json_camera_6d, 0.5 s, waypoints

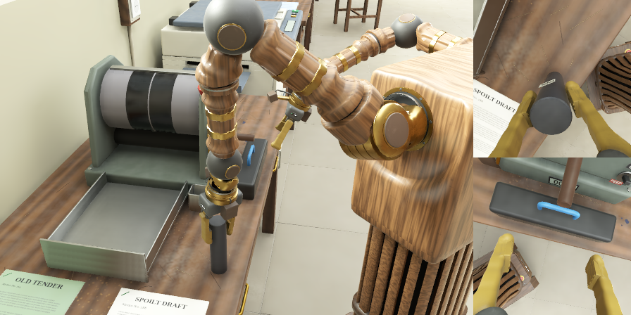R 128 -66 1356, -41 74 53, 19 -50 84, 100. L -44 170 1027, -9 77 63, 83 -29 48, 38. Camera 793, 0 -86 -51
{"right": {"position": [0.128, -0.066, 1.356], "rotation": [-0.891, -0.449, -0.069, 0.188, -0.503, 0.843], "gripper": 0.100}, "left": {"position": [-0.044, 0.170, 1.027], "rotation": [-0.550, -0.567, 0.613, 0.830, -0.290, 0.477], "gripper": 0.038}}

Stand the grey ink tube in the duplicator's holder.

{"right": {"position": [0.129, -0.066, 1.356], "rotation": [-0.891, -0.449, -0.068, 0.188, -0.503, 0.844], "gripper": 0.100}, "left": {"position": [-0.055, 0.086, 1.029], "rotation": [-0.458, -0.599, 0.657, 0.885, -0.238, 0.399], "gripper": 0.020}}
